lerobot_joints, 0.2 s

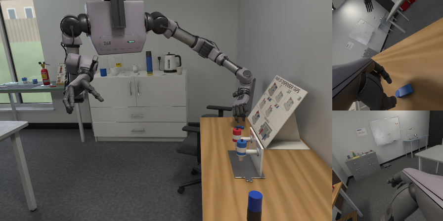R joints -8 5 143 163 82 -97, 456 -211 290, 68 29 -67, 38 -93 -2, 96, tips 15 -12 123, 26 105 124, 5 106 125, -16 106 122, -40 102 103. L joints -19 62 69 128 -54 -124, 329 579 51, 38 3 -93, -40 91 -14, 17, tips 15 -24 124, 22 -69 125, 5 -43 74, -11 -40 66, -27 -38 60. Torso joints 557. Base. Camera 1399 -222 525, -90 31 -30, 34 94 -5
{"right_j1.pos": -8.3, "right_j2.pos": 5.4, "right_j3.pos": 142.7, "right_j4.pos": 163.5, "right_j5.pos": 81.6, "right_j6.pos": -96.9, "right_grip.pos": 100, "right_thumb_x.pos": 15.0, "right_thumb_y.pos": -12.0, "right_thumb_z.pos": 123.1, "right_index_x.pos": 25.9, "right_index_y.pos": 105.4, "right_index_z.pos": 124.4, "right_middle_x.pos": 5.0, "right_middle_y.pos": 106.3, "right_middle_z.pos": 125.3, "right_ring_x.pos": -16.1, "right_ring_y.pos": 106.2, "right_ring_z.pos": 121.7, "right_little_x.pos": -39.7, "right_little_y.pos": 102.0, "right_little_z.pos": 103.2, "left_j1.pos": -18.6, "left_j2.pos": 62.5, "left_j3.pos": 69.0, "left_j4.pos": 127.9, "left_j5.pos": -54.2, "left_j6.pos": -124.5, "left_grip.pos": 18, "left_thumb_x.pos": 15.0, "left_thumb_y.pos": -24.3, "left_thumb_z.pos": 124.0, "left_index_x.pos": 22.5, "left_index_y.pos": -69.1, "left_index_z.pos": 125.2, "left_middle_x.pos": 5.0, "left_middle_y.pos": -43.2, "left_middle_z.pos": 74.1, "left_ring_x.pos": -11.3, "left_ring_y.pos": -40.2, "left_ring_z.pos": 66.3, "left_little_x.pos": -27.0, "left_little_y.pos": -37.6, "left_little_z.pos": 59.9, "t1.pos": 557.0, "forward.pos": 0.0, "left.pos": 0.0, "turn_left.pos": 0.0}

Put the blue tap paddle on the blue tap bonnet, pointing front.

{"right_j1.pos": -8.3, "right_j2.pos": 5.4, "right_j3.pos": 142.7, "right_j4.pos": 163.5, "right_j5.pos": 81.6, "right_j6.pos": -96.9, "right_grip.pos": 100, "right_thumb_x.pos": 15.0, "right_thumb_y.pos": -12.0, "right_thumb_z.pos": 123.1, "right_index_x.pos": 25.9, "right_index_y.pos": 105.4, "right_index_z.pos": 124.4, "right_middle_x.pos": 5.0, "right_middle_y.pos": 106.3, "right_middle_z.pos": 125.3, "right_ring_x.pos": -16.1, "right_ring_y.pos": 106.2, "right_ring_z.pos": 121.8, "right_little_x.pos": -39.7, "right_little_y.pos": 102.0, "right_little_z.pos": 103.2, "left_j1.pos": -18.6, "left_j2.pos": 62.6, "left_j3.pos": 68.8, "left_j4.pos": 128.1, "left_j5.pos": -54.3, "left_j6.pos": -124.7, "left_grip.pos": 18, "left_thumb_x.pos": 14.8, "left_thumb_y.pos": -24.3, "left_thumb_z.pos": 124.1, "left_index_x.pos": 22.3, "left_index_y.pos": -69.3, "left_index_z.pos": 125.3, "left_middle_x.pos": 5.0, "left_middle_y.pos": -43.9, "left_middle_z.pos": 74.2, "left_ring_x.pos": -11.3, "left_ring_y.pos": -40.9, "left_ring_z.pos": 66.2, "left_little_x.pos": -27.0, "left_little_y.pos": -37.6, "left_little_z.pos": 59.5, "t1.pos": 556.9, "forward.pos": 0.0, "left.pos": -0.1, "turn_left.pos": 0.0}
